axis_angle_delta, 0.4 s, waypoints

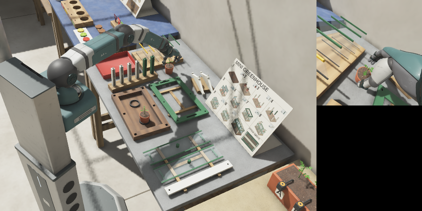R 831 47 81, 8 25 -97, 95 -30 0, 71, tips 15 4 124, 21 90 125, 4 90 125. Base. Camera -506 -892 1233, 59 44 -68, 63 -77 5

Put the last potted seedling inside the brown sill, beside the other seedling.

position: 0.0 0.0 -3.6; rotation: -0.53 -0.48 0.71 0.7; gripper: 7.2; thumb: 0.0 0.0 0.0; index: 0.0 0.1 0.0; middle: 0.0 0.1 0.0
base: 0.0 0.0 0.1
